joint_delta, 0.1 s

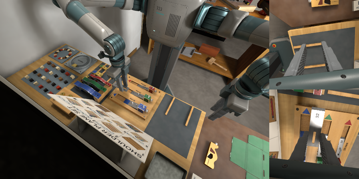R joints 105 24 -110 110 -80 66 -7, 542 -38 101, 0 12 -99, -100 2 1, 31. L joints 110 70 -103 118 -82 92 -44, 492 407 169, 0 0 -100, 100 -2 0, 40. Torso joints 729. Base. Camera 870 211 649, -51 -28 -81, -51 86 3

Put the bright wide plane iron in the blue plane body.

R474447519434501480492471 L499500499500499498500500 T501 B500500500
